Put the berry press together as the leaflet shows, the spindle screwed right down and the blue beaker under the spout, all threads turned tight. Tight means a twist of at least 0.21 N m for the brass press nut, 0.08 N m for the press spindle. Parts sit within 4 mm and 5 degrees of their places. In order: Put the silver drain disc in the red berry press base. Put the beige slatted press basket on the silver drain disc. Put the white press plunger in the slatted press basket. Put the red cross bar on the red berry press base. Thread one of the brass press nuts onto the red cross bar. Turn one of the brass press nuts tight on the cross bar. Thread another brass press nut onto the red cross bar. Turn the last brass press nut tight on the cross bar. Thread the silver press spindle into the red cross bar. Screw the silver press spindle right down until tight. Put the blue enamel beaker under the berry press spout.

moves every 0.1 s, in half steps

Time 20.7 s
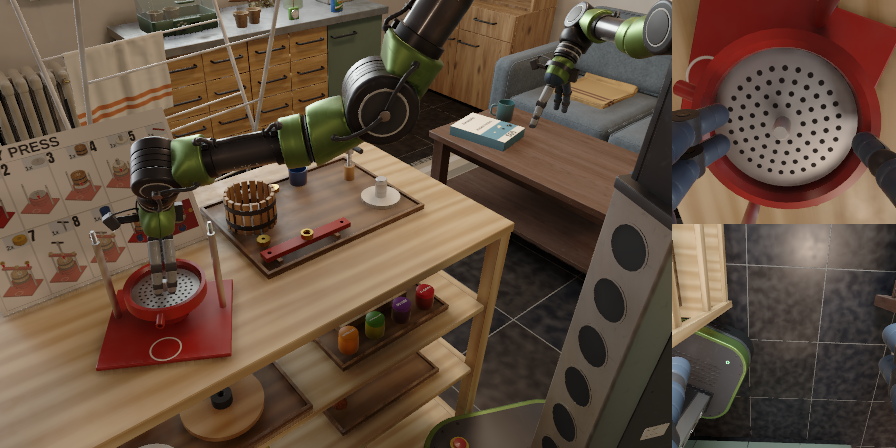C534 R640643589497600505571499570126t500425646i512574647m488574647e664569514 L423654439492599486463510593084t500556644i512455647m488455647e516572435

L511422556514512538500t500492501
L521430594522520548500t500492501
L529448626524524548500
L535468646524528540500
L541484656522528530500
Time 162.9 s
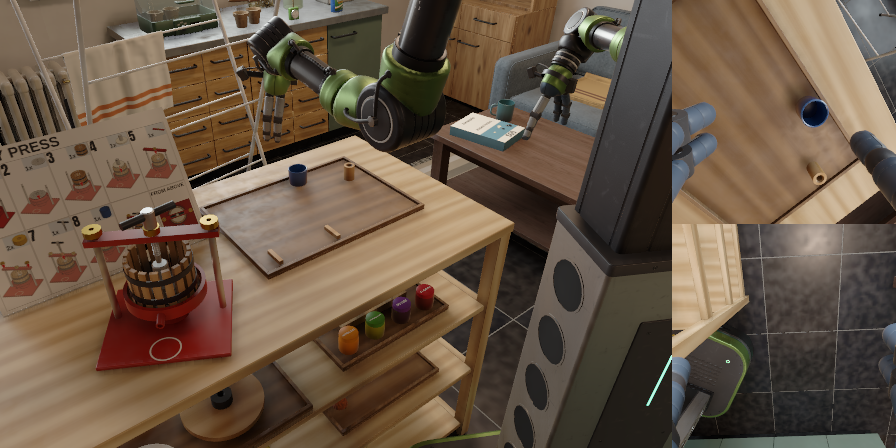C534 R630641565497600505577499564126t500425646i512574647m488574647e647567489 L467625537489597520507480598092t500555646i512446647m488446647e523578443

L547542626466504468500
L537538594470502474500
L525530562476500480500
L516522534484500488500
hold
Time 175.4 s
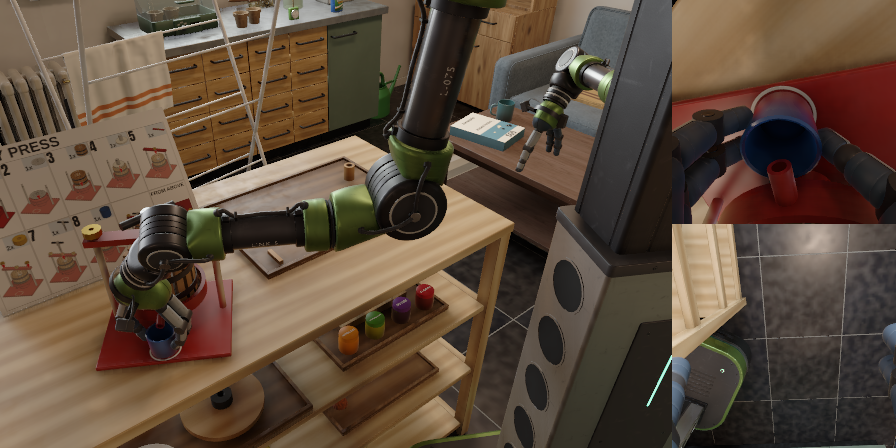C534 R630663565497600505577499564126t500425646i512574647m488574647e647588489 L426668415505599510401503516040t500529645i512471647m488471647e525603420

hold
L502500500
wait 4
L502500498
hold
hold
Lt500495499i500505499m500505499
Lt500499500i500500501m500500501
Lt500501500i500498500m500498500
Lt500503500i500497500m500497500
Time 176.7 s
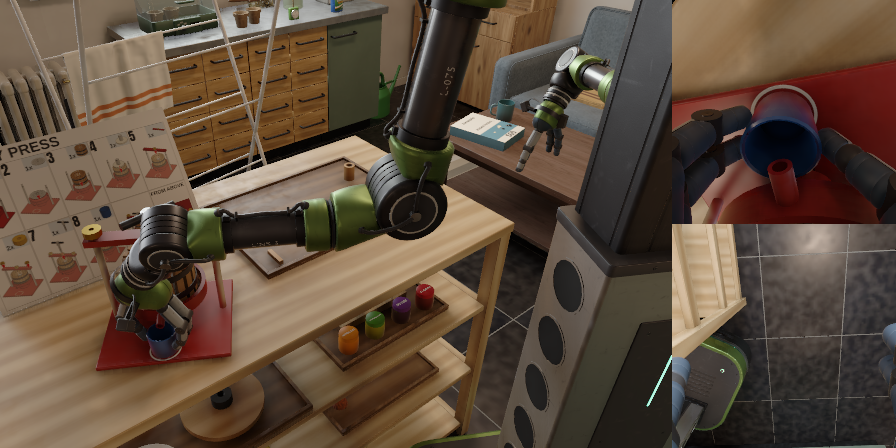C534 R630663565497600505577499564126t500425646i512574647m488574647e647588489 L426668415505599510401503516043t500530645i512470647m488470648e525603420

Lt500504500i500496500m500496500
L502500500t500508500i500492500m500492500
Lt500508500m500492500
Lm500494499
hold
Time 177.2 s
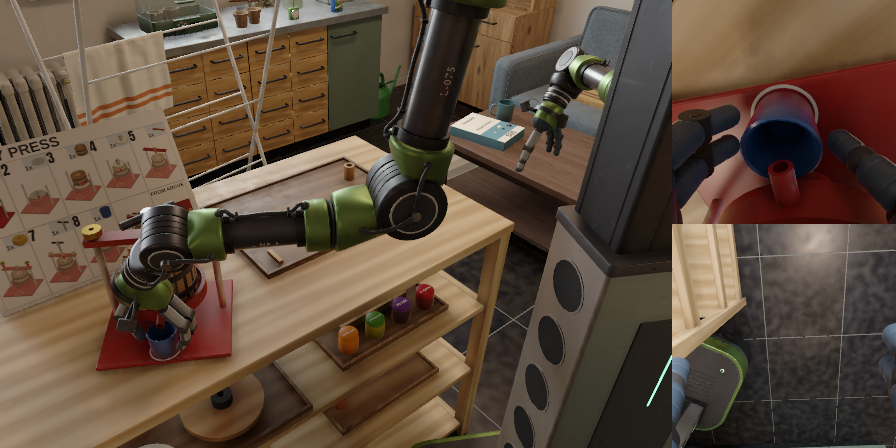C534 R630663565497600505577499564126t500425646i512574647m488574647e647588489 L426668416505599510401503516061t500539645i512462647m488461647e526603420

hold
L500494498
L500486496
L500472494
L500456494
L502434492498500508500
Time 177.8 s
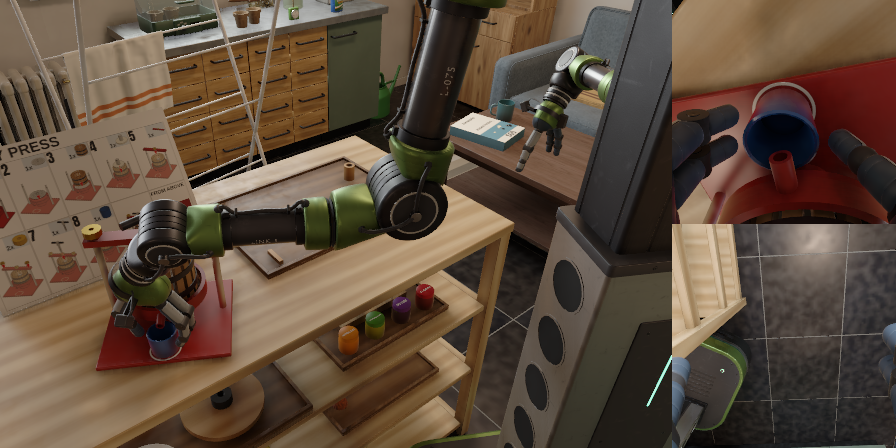C534 R630663565497600505577499564126t500425646i512574647m488574647e647588489 L426665415505599510401503516061t500540645i512462647m488461646e526603420

L508412488494500524500
L522392484490498542500
L536378478487498556500
L544376476485498560500
L544386478486498552500
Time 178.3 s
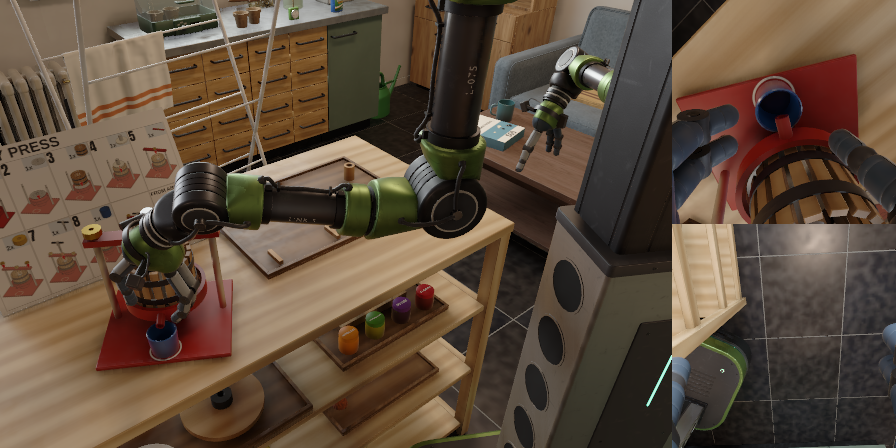C534 R630663565497600505577499564126t500425646i512574647m488574647e647588489 L428648413483598504403482516061t500540645i512462647m488461646e543604422

L538408480490498540500
L526434484492498528500
L516460488
hold
L504490496500500504500
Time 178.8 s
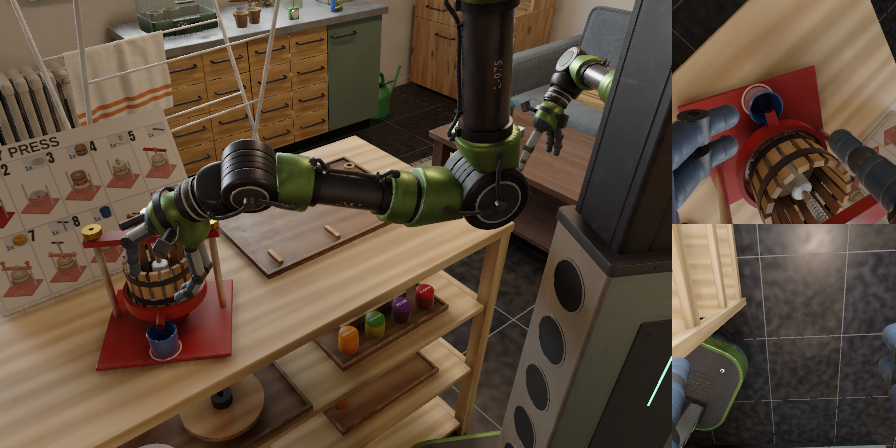C534 R630663565497600505577499564126t500425646i512574647m488574647e647588489 L434632409460592497409461516061t500540645i512461647m488461646e555602425

hold
hold
hold
hold
L500500498
